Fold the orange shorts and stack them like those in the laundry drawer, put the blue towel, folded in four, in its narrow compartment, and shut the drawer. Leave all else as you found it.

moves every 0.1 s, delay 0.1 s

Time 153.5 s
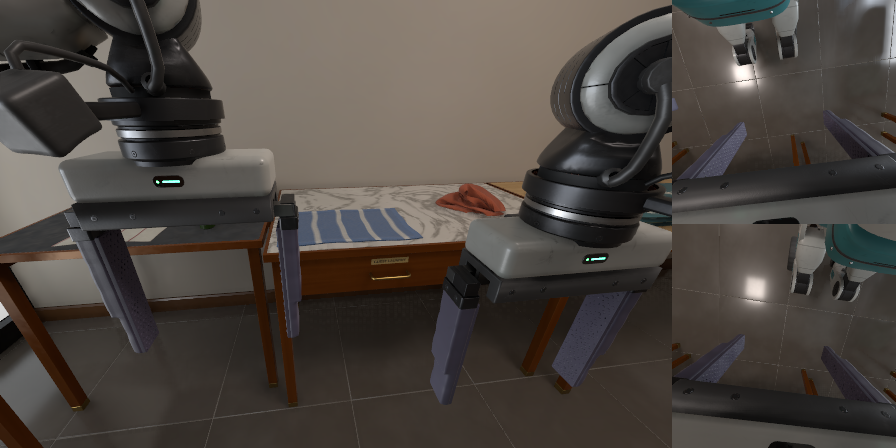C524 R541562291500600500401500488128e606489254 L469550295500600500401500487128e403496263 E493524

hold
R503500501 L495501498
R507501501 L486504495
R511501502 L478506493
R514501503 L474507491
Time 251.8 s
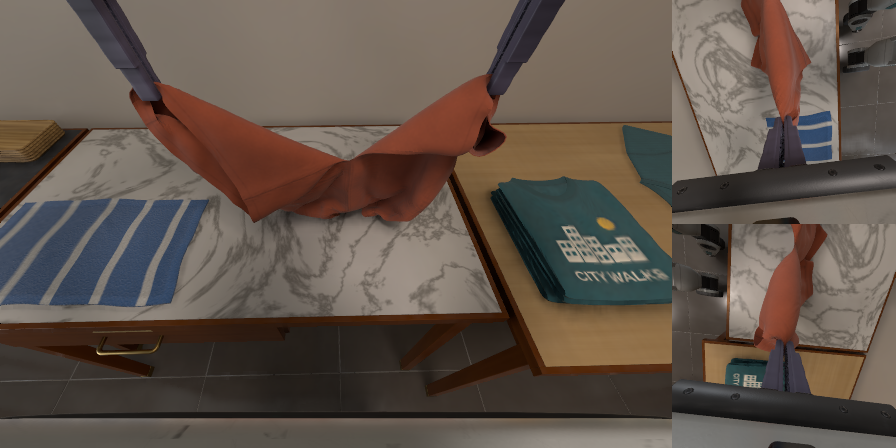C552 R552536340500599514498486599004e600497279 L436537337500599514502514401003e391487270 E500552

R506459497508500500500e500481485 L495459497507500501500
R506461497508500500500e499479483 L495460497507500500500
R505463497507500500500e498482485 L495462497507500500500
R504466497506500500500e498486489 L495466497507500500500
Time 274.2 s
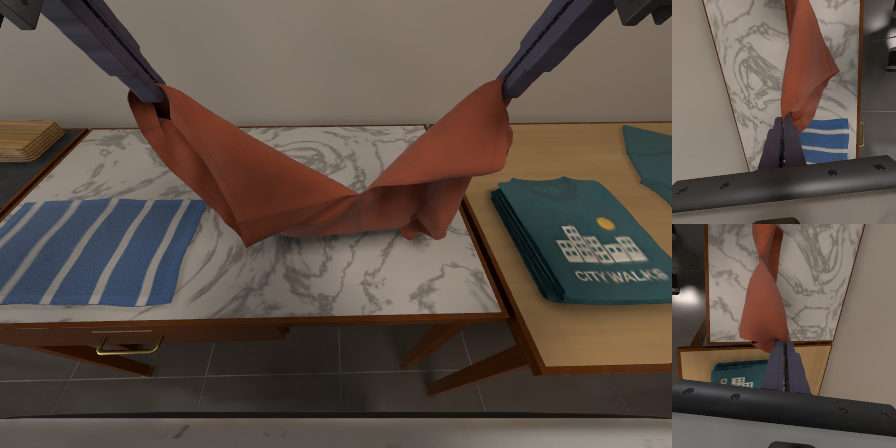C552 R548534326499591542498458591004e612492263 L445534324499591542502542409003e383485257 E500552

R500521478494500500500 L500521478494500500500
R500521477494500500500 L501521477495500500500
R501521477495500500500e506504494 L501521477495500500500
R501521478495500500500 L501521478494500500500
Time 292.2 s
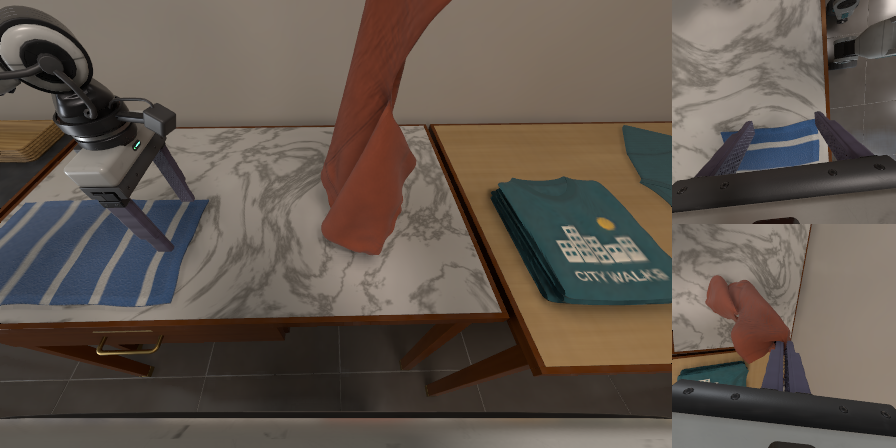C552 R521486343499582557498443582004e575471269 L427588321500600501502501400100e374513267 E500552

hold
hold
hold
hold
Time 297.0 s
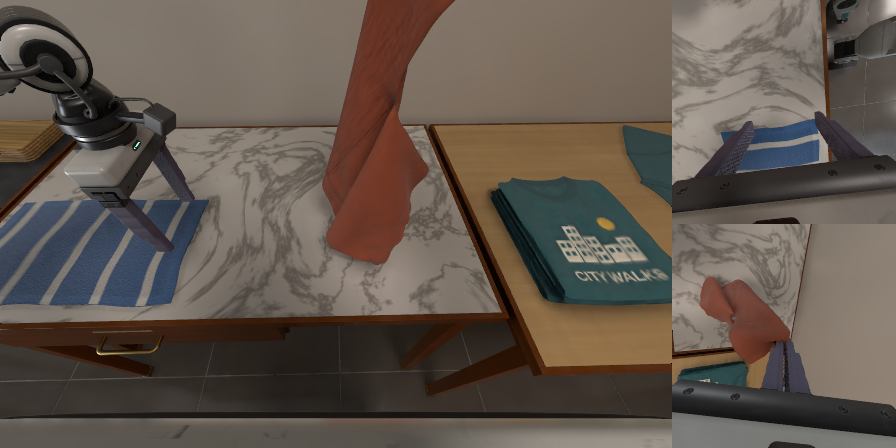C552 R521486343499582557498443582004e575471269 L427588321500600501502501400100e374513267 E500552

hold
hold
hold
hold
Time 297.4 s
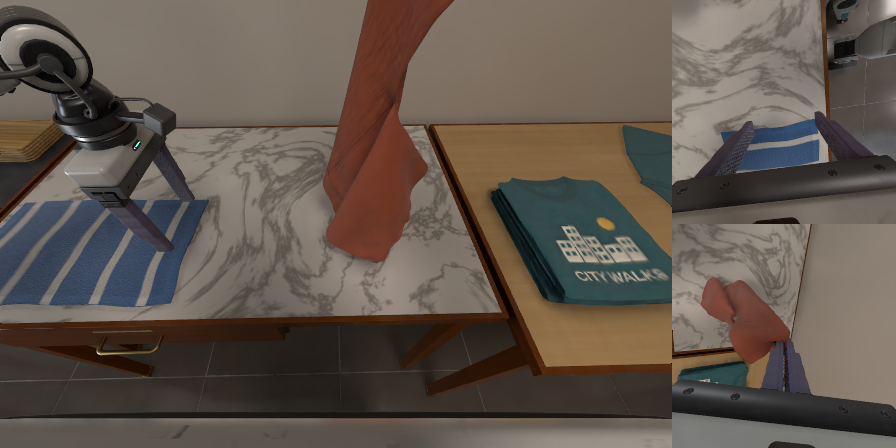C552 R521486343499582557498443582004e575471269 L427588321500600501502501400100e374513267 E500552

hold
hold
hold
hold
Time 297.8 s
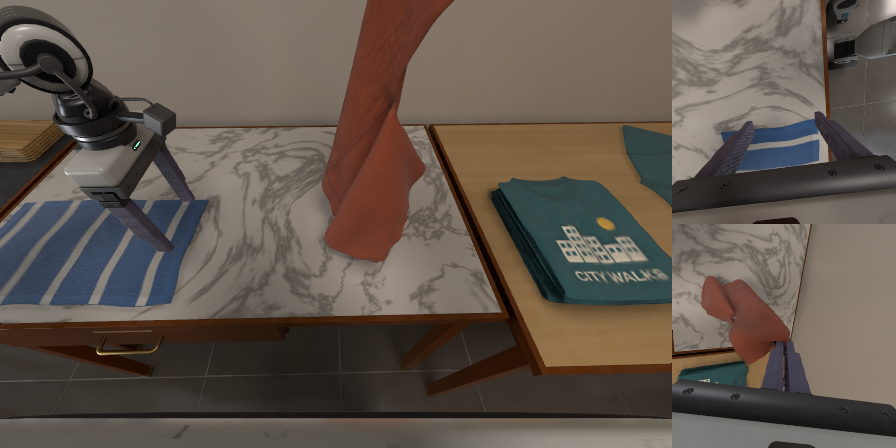C552 R521486343499582557498443582004e575471269 L427588321500600501502501400100e374513267 E500552

hold
hold
hold
hold
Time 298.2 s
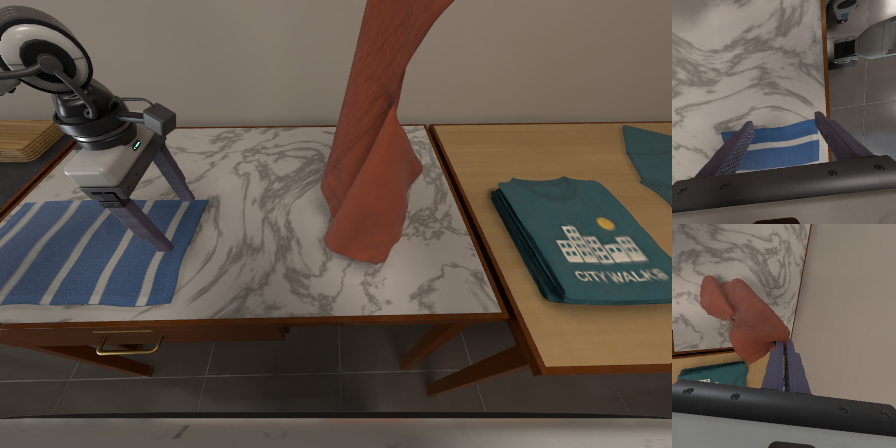C552 R521486343499582557498443582004e575471269 L427588321500600501502501400100e374513267 E500552

hold
hold
hold
hold
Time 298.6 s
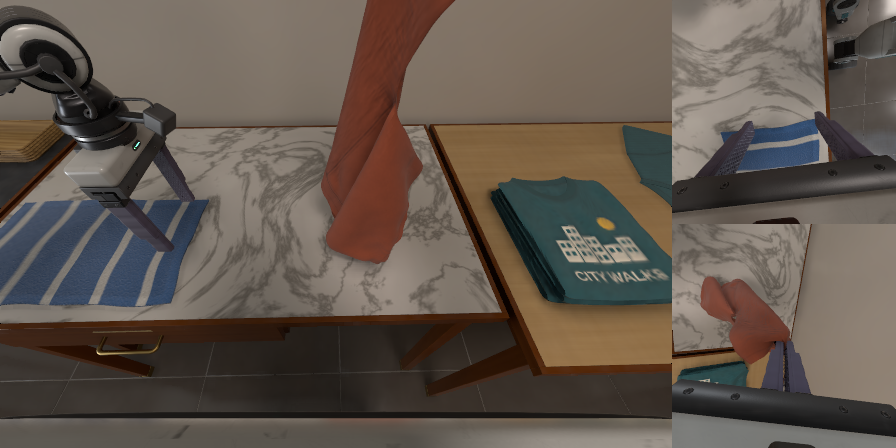C552 R521486343499582557498443582004e575471269 L427588321500600501502501400100e374513267 E500552

hold
hold
hold
hold
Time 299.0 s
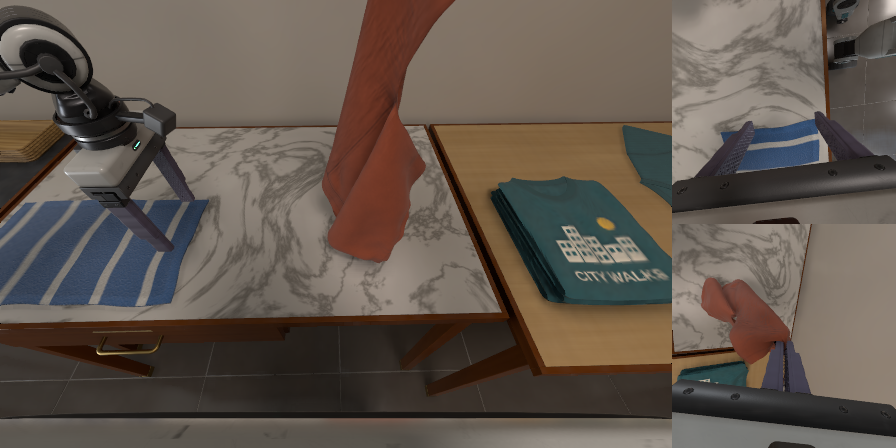C552 R521486343499582557498443582004e575471269 L427588321500600501502501400100e374513267 E500552

hold
R499504513502500501500
R499509526503500501500
R499511532503500500500
R499510532503500500500
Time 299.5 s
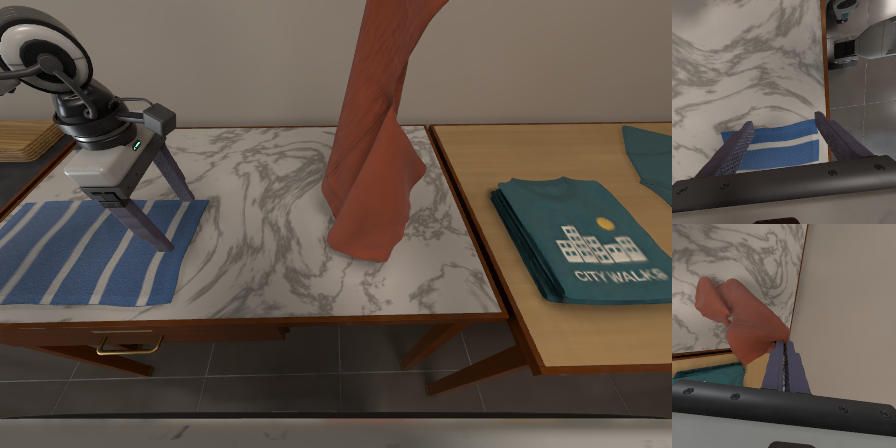C552 R521488348498581558498442581004e575472272 L427588321500600501502501400100e374513267 E500552

R499510531504500500500
R500511530504501500500
R501516526503500501500
R502521522503500501500e505508508
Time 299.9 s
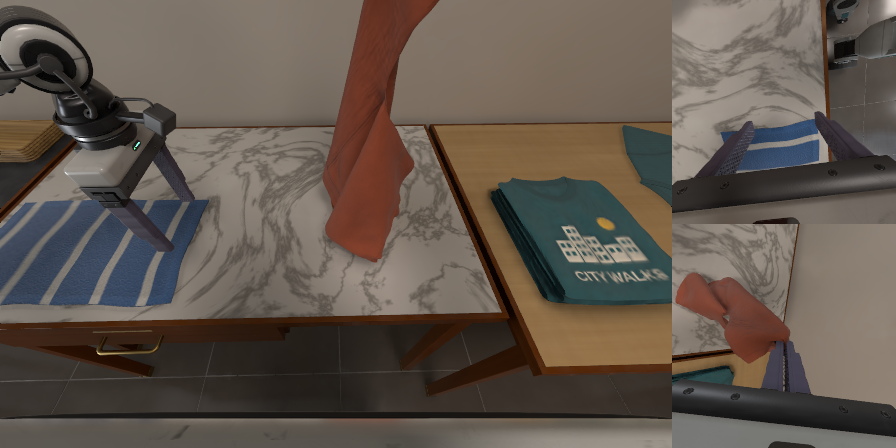C552 R521494362499579561499439579004e571476277 L427588321499600501502501400100e374513267 E500552

R504523520e506508506
R503523519502500500500 Le501497500
R503524519502500500500
R503524519502500500500
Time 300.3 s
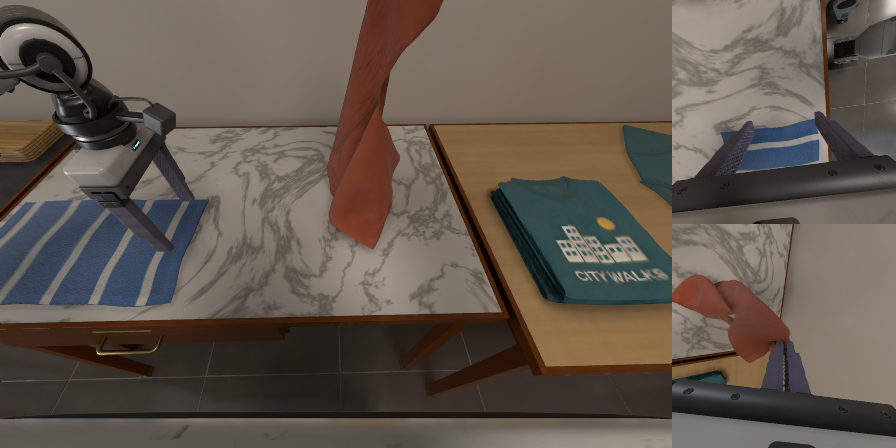C552 R522503371499577563499437577004e573480281 L427588321500600501502501400100e375512267 E500552

R504523519502500501500
R503523519502500501500
R503524519502500500500
R503524519502500500500
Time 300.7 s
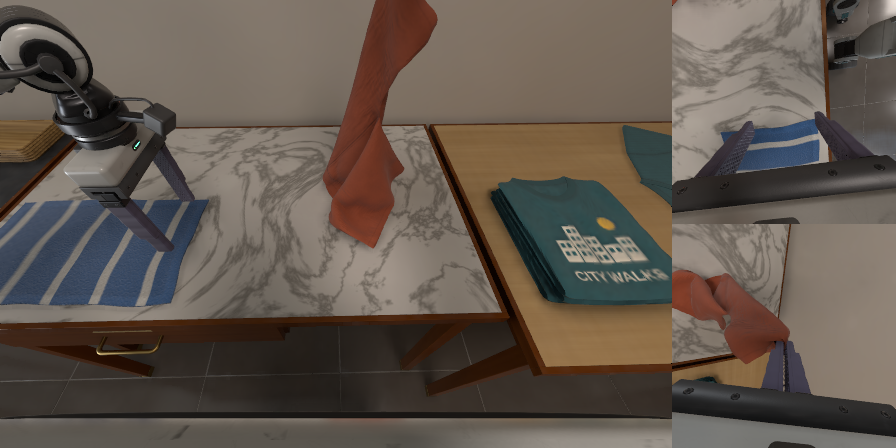C552 R524514380499576565499435576004e575485284 L427588321500600501502501400100e375512267 E500552

R503524519502500500500
R503522518502500500500
R502513511
R500504503
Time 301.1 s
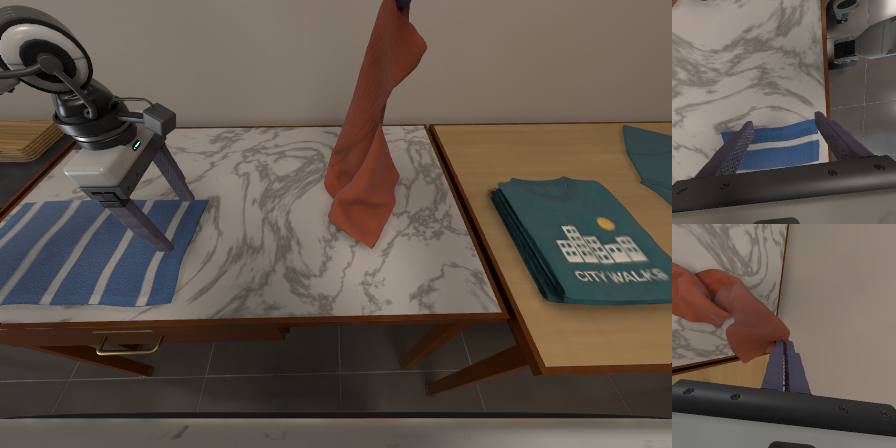C552 R525525388499574567499433574004e575491288 L427588321500600501502501400100e375512267 E500552

hold
hold
hold
hold
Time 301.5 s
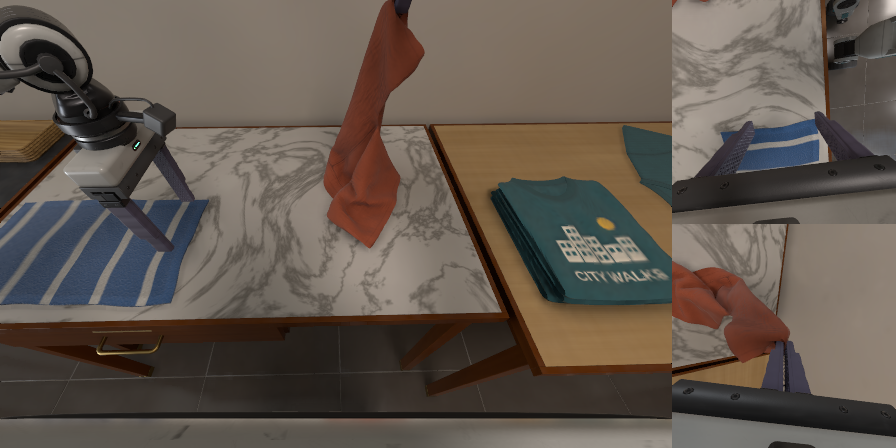C552 R525526389499574567499433574004e575491289 L427588321500600501502501400100e375512267 E500552

R500499500
hold
hold
hold
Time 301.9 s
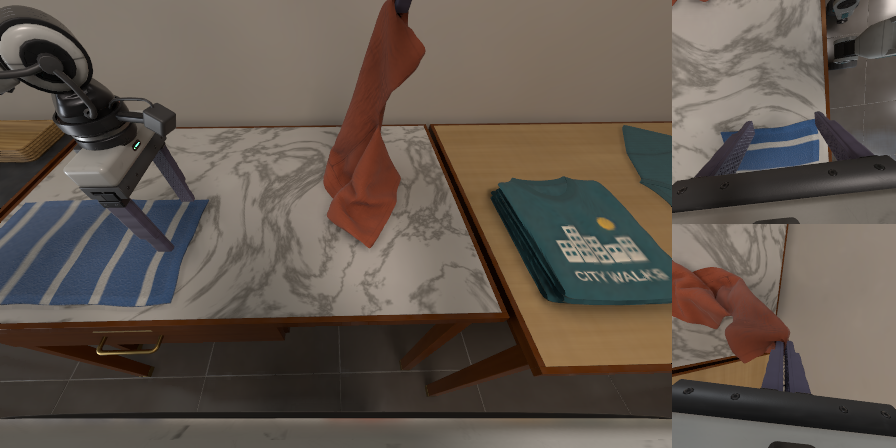C552 R525526389499574567499433574004e575491289 L427588321500600501502501400100e375512267 E500552

hold
hold
hold
hold
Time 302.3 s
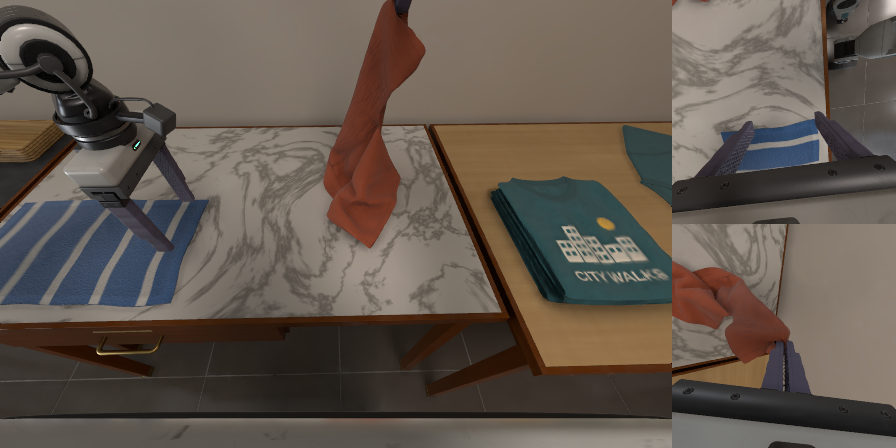C552 R525526389499574567499433574004e575491289 L427588321500600501502501400100e375512267 E500552

hold
hold
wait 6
L516504502499500500496
L532509504499500500492
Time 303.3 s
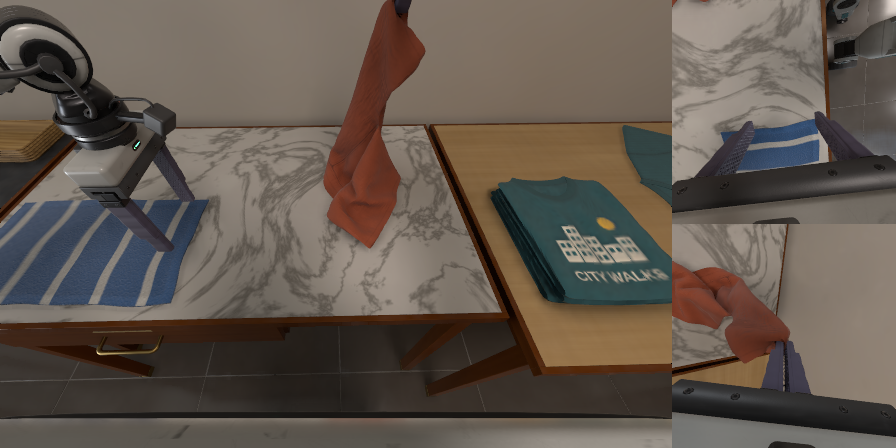C552 R525526389499574567499433574004e575491289 L427588321500600501502501400100e375512267 E500552

L539512505500500500500
L539511505501500499489
L538511505500500499500e525496524
L538511505500500500496
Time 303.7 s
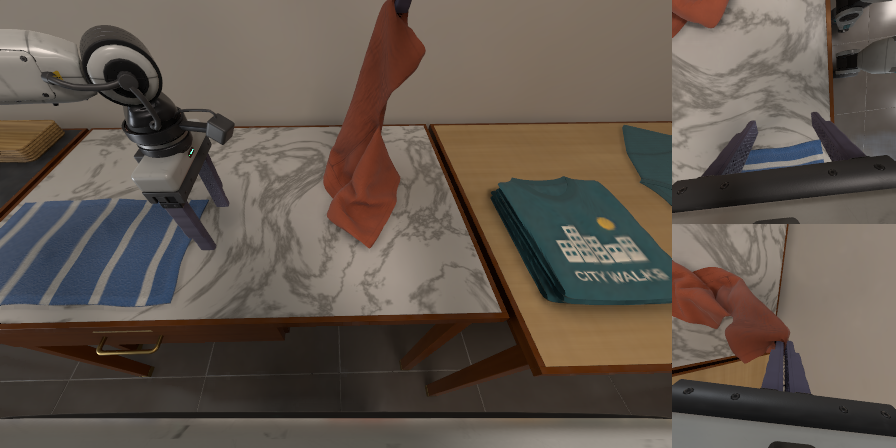C552 R525526389499574567499433574004e575491289 L444593323500600500502500400089e383511278 E500552

L538511506
L538511506500500499497
L538511505
L538511505500500499496
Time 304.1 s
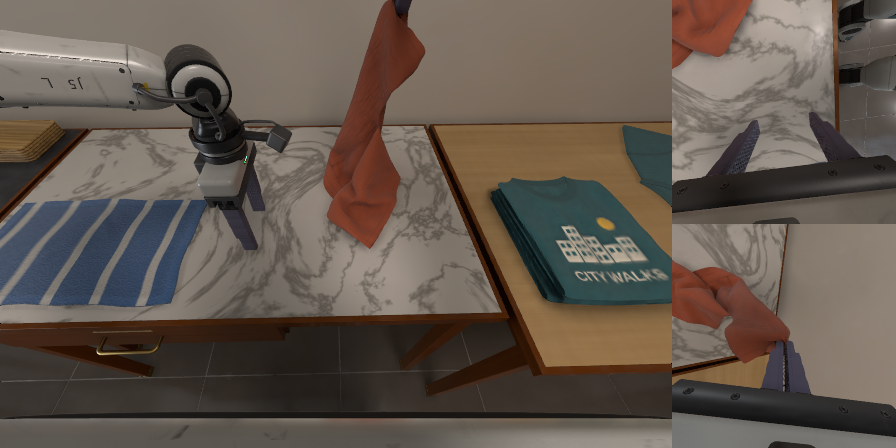C552 R525526389499574567499433574004e575491289 L460598326500600500502500400082e396511288 E500552

L538511505
L538511505501500500496e533503515
L538511505e535504514
L538511506500500499497e534506512
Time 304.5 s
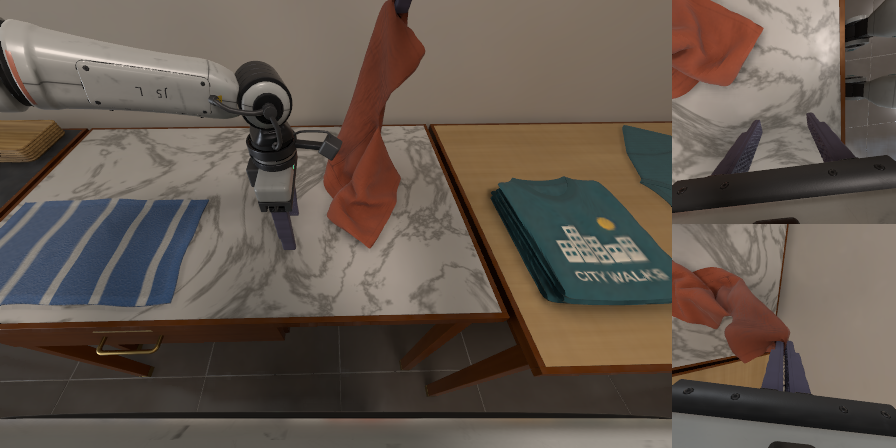C552 R525526389499574567499433574004e575491289 L477603328500600500502500400074e411513296 E500552

L537511506e534510511
L537511505500500500496
L538511505
L538511505501500499497
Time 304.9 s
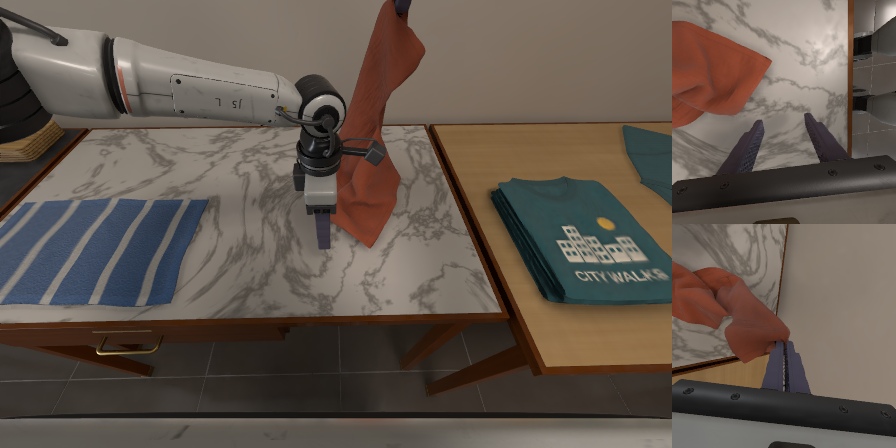C552 R525526389499574567499433574004e575491289 L494608330500600499502499400067e426517301 E500552

L538511505
L536511505
L526513505500500500500
L514516506
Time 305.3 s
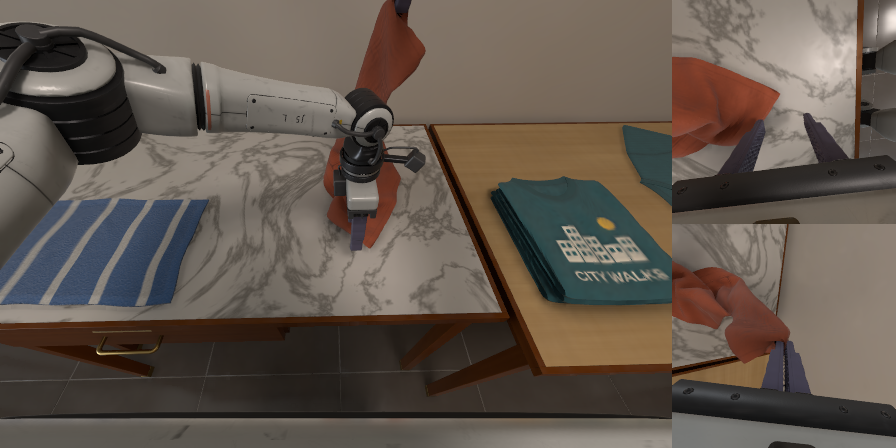C552 R525526389499574567499433574004e575491289 L509613332500600499502499400064e442523302 E500552

L508517507
L508517507
L508517506
L508517505
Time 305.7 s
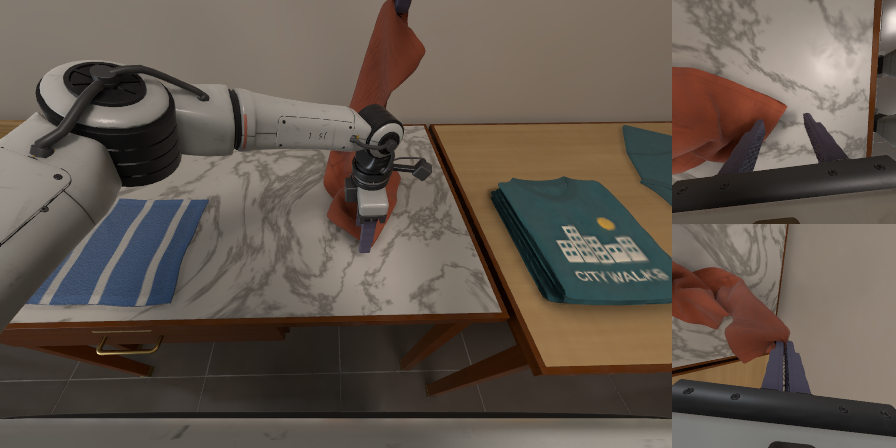C552 R525526389499574567499433574004e575491289 L514620335500600499502499400064e450529302 E500552

L508517506
L508516506
L505510504
hold
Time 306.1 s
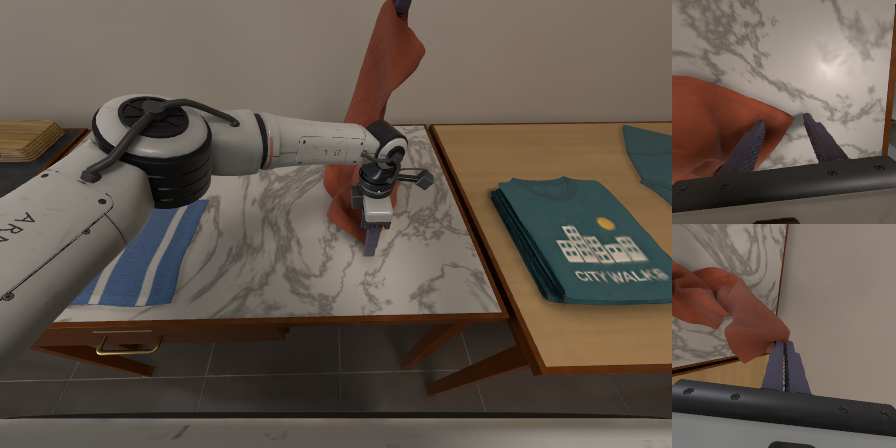C552 R525526389499574567499433574004e575491289 L517627337500600499502499400064e456536301 E500552

hold
hold
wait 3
L500501500
L500502500
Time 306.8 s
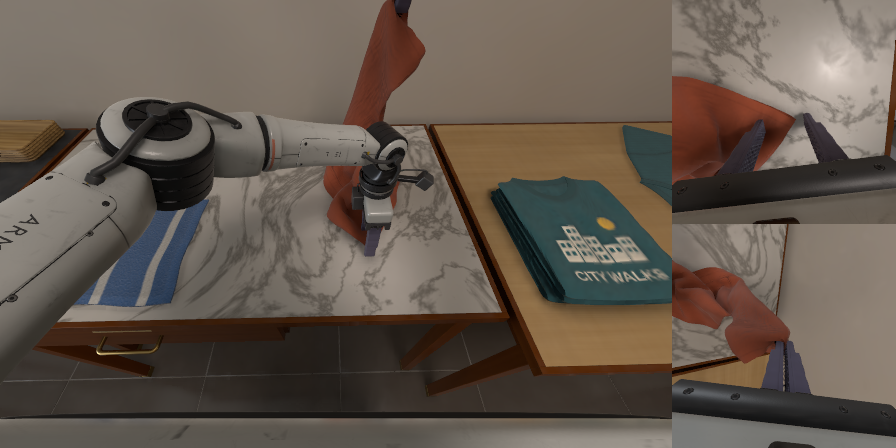C552 R525526389499574567499433574004e575491289 L517627337500600499502499400064e456536300 E500552

L500503499
L500503499
hold
L500501500500500500486
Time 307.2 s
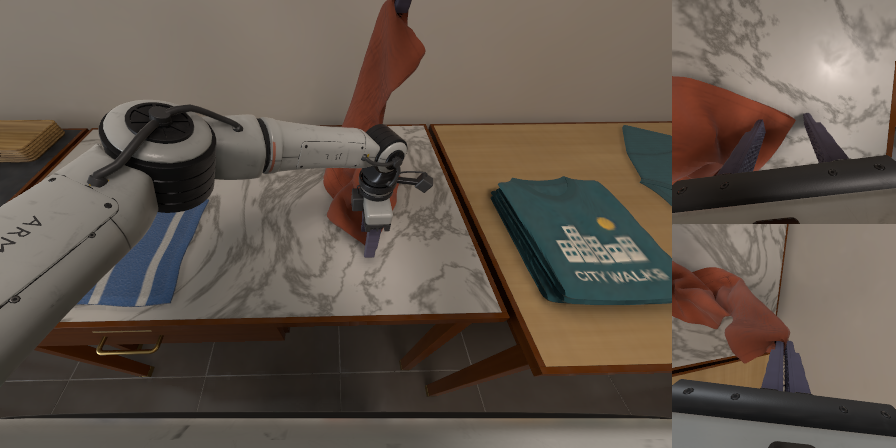C552 R525526389499574567499433574004e575491289 L517629337500600499502499400064e456537300 E500552

hold
hold
hold
hold
L500501500
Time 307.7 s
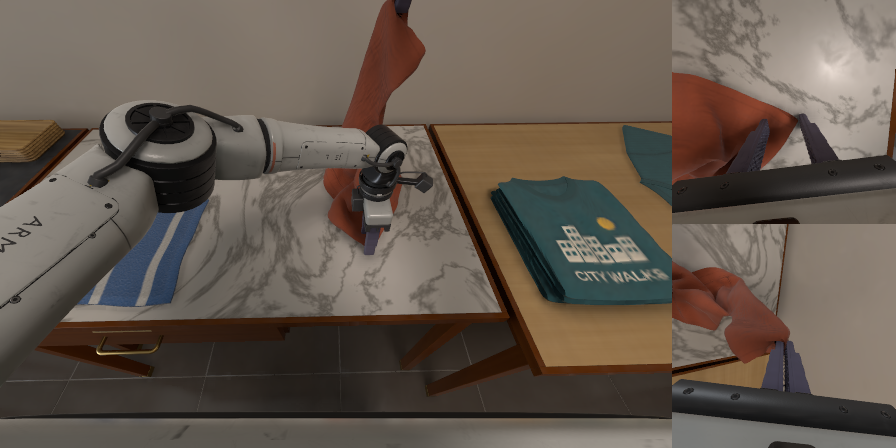C552 R525526389499574567499433574004e575491289 L517629337500600500502500400050e456537300 E500552

L500502500
hold
L500503499500500500490
L500503499500500500490
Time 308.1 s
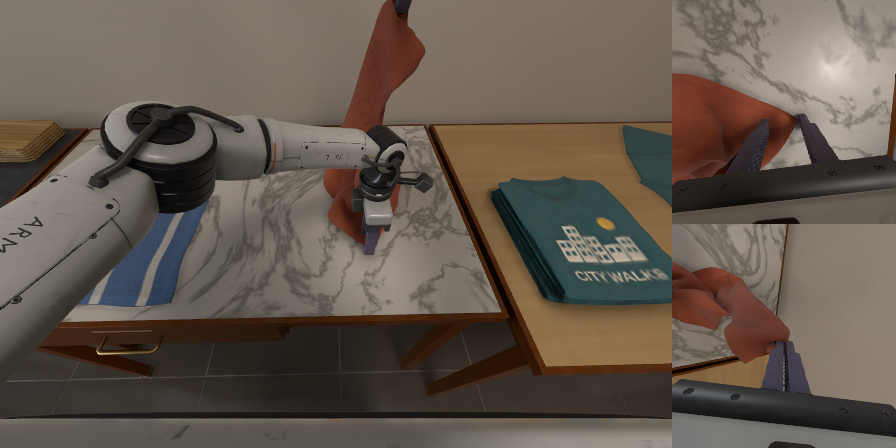C552 R525526389499574567499433574004e575491289 L517629338500600500502500400050e456537300 E500552

L500502499499500500490
L500502500499500500500
L500503499499500500490
hold
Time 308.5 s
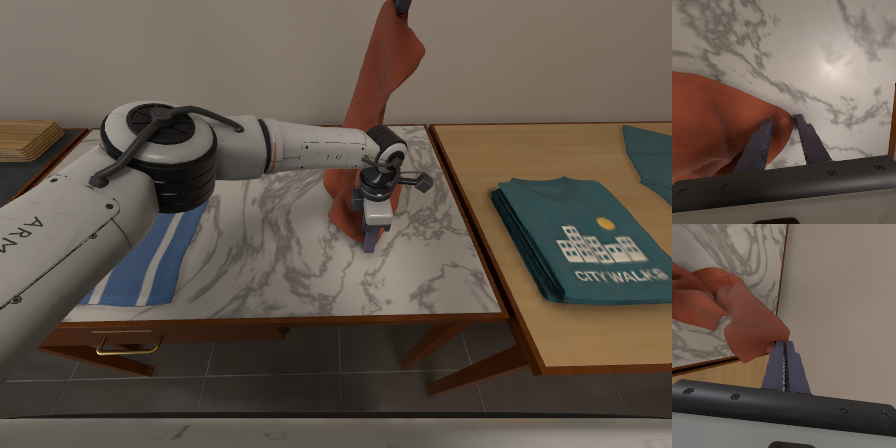C552 R525526389499574567499433574004e575491289 L517629338500600500503500400040e456537300 E500552

L500503499
L500503499499500500494
hold
hold
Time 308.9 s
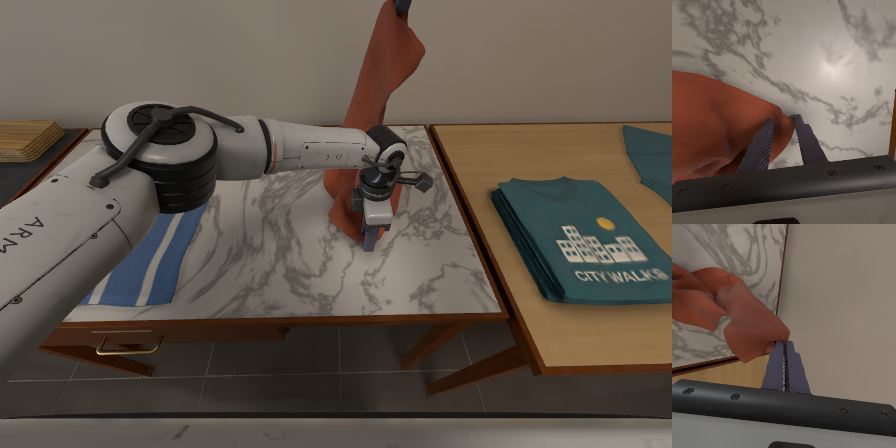C552 R525526389499574567499433574004e575491289 L517629338500600500503500400035e457537300 E500552

L500503498499500500490
L500504498499500500490
L500503498499500500497
hold
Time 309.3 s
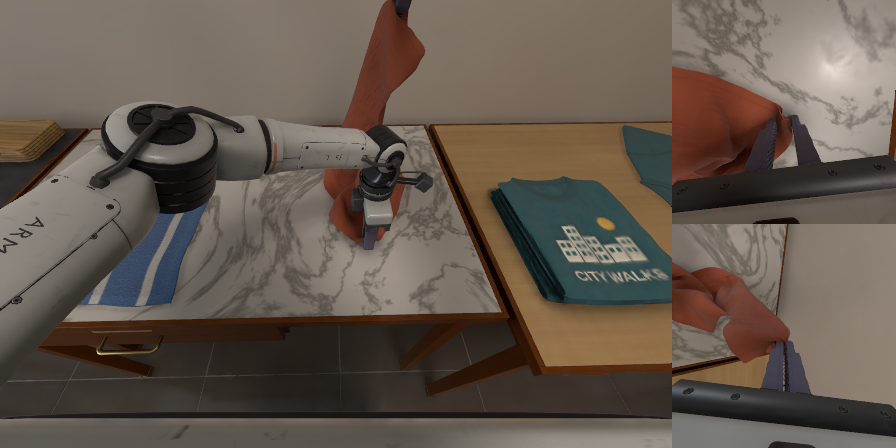C552 R525526389499574567499433574004e575491289 L517629338500600500503500400025e457537300 E500552

hold
L500504498
L500504498499500500490
L500503498499500500490
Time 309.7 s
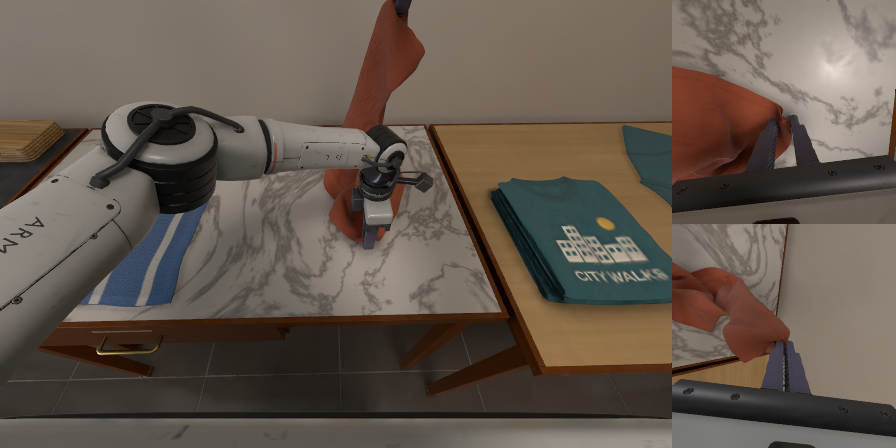C552 R525526389499574567499433574004e575491289 L517629338500600500503500400013e457537300 E500552

L500503498499500500496
hold
hold
L499504498
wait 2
L500504498499500500505
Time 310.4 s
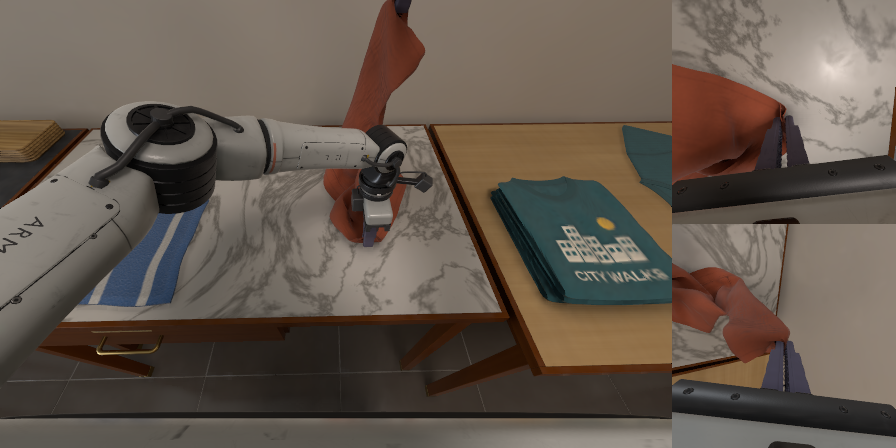C552 R525526389499574567499433574004e575491289 L517629338501600500503500400007e456537300 E500552

hold
L500504498500500500495
hold
L499504500499500500494
L499504500499500500494
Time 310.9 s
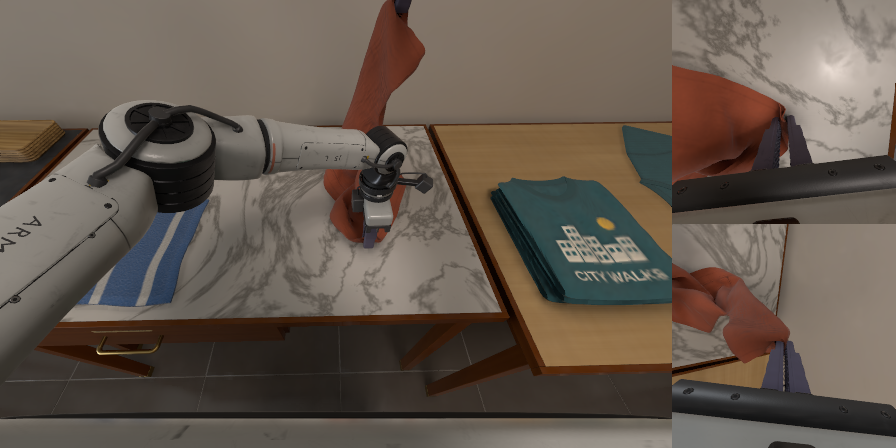C552 R525526389499574567499433574004e575491289 L517629338501600500503500400012e456537301 E500552

hold
L500504498499500500495
hold
hold
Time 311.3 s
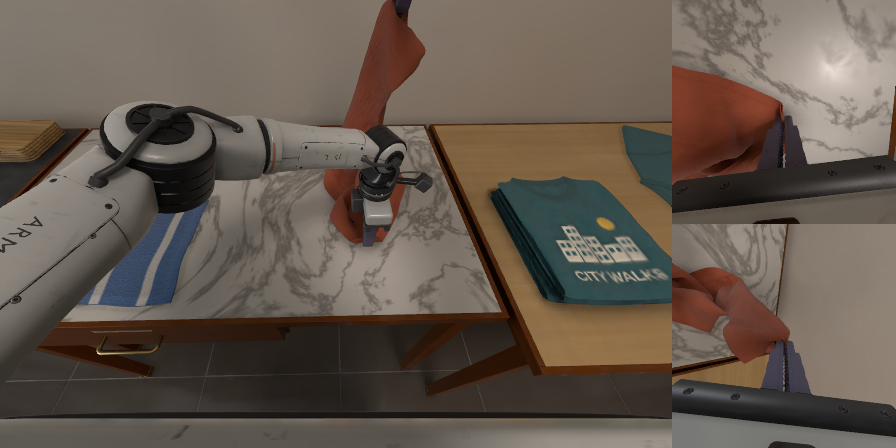C552 R525526389499574567499433574004e575491289 L517629338501600500503500400004e456537301 E500552

hold
hold
hold
R503498500 L486492495499501501500
R507496500 L473480492
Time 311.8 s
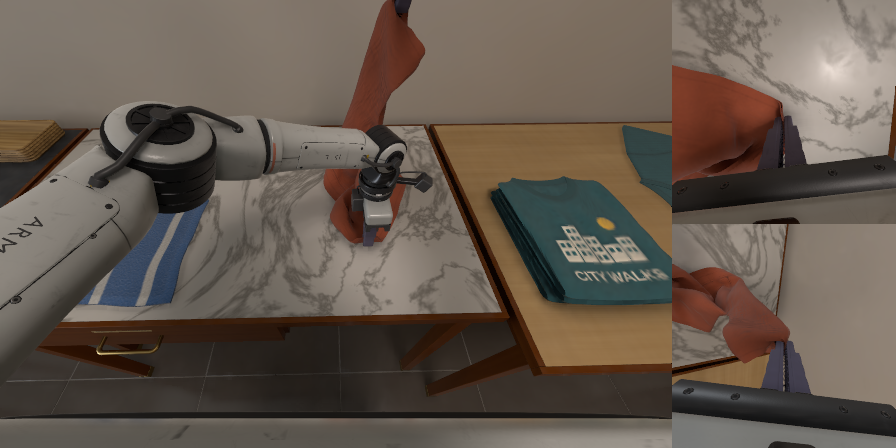C552 R525526389499574567499433574004e575491289 L517629337501600500503500400003e456537300 E500552

R508495500 L467472492
R507495500501499500500 L468471491
R508496500 L468471492
R508495500 L469471493500501501500
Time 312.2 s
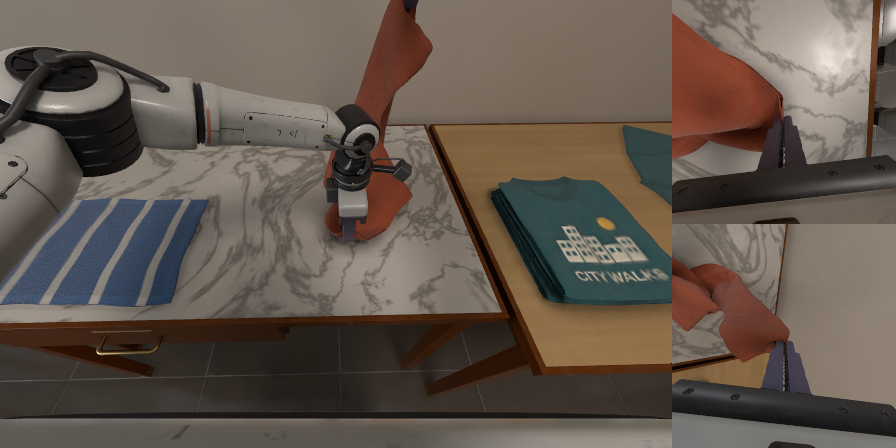C552 R529524389498574567498433574004e577491288 L503617334500600500502500400003e441527303 E500552

R509493499 L469472497502501501500
R511491497 L470472502503500500500
R512490497 L470472505504500500500
R512490497 L470472506504500501500
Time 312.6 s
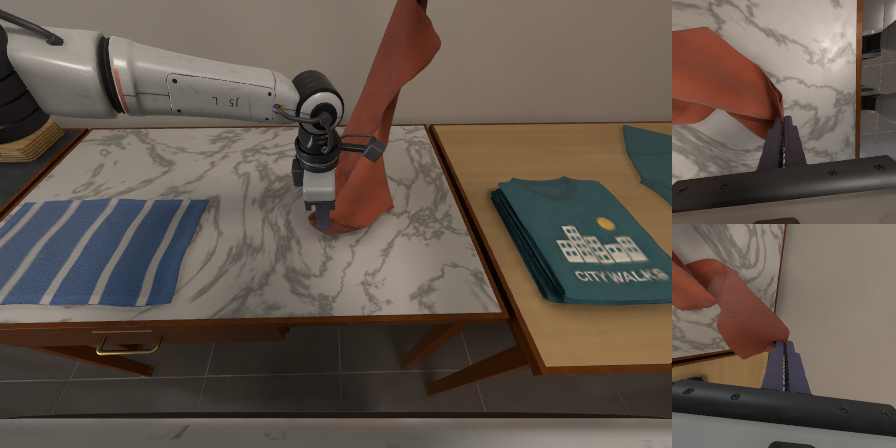C552 R533521388498574568498432574004e580491287 L490605333500600504502504400003e426518301 E500552

R512489497 L470472506504500501500
R511489497500500500500 L471472506504500501500
R511489497 L471473505505500501500e476482486
R511490497 L470473505505500500500e475483484
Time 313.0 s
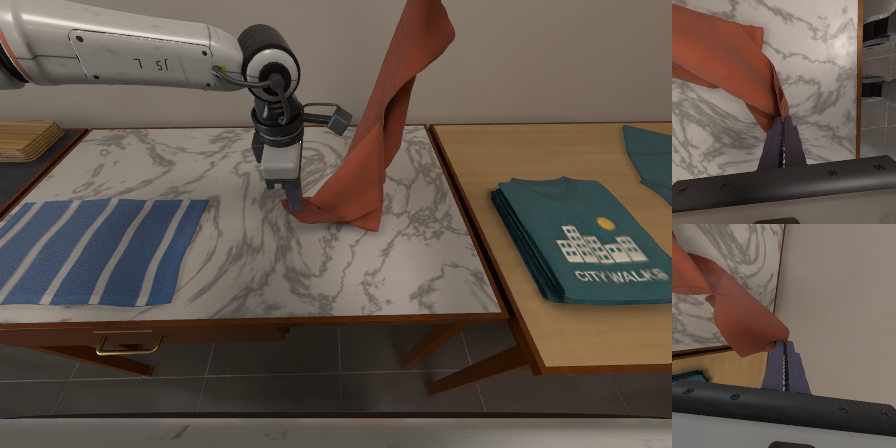C552 R538517387498574567498433574004e583489285 L477592336500599511501511401003e413510296 E500552

R512490497 L470472505505500500500
R512489497 L470472506504500500500
R511489496 L471472506504500501500
R511489496 L471472505505500501500
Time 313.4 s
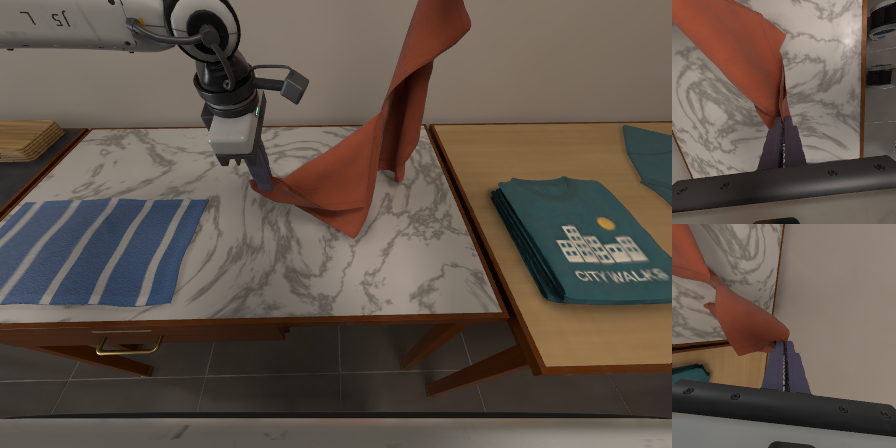C552 R543512386498574567498433574004e585488283 L464580339500598518501518402003e401504288 E500552

R512490497 L471472505505500501500
R511490497 L472472507505500500500
R507492498 L480469512506499500500
R503493499 L489466517507499501500
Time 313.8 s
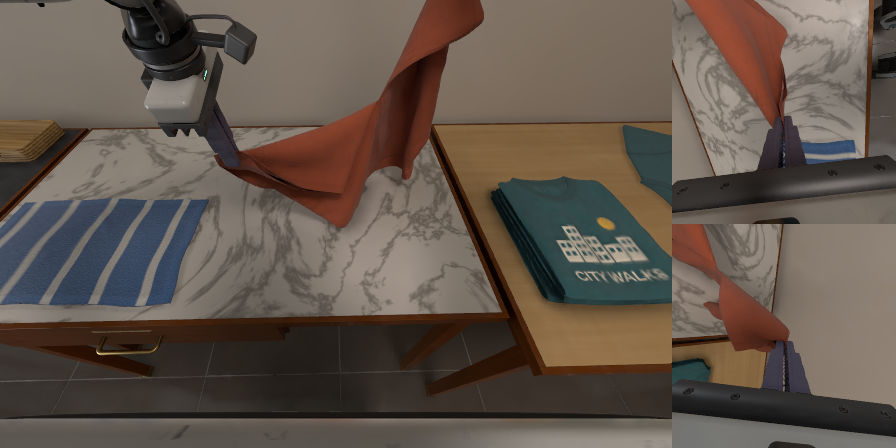C552 R548508384498574567498433574004e587488281 L452568342500597526501526403003e392501281 E500552

R502494499 L494465520507500501500e504486495
R502494499 L495465520507500501500
R501494498 L495465519507500501500
R501494498 L495465520508500500500
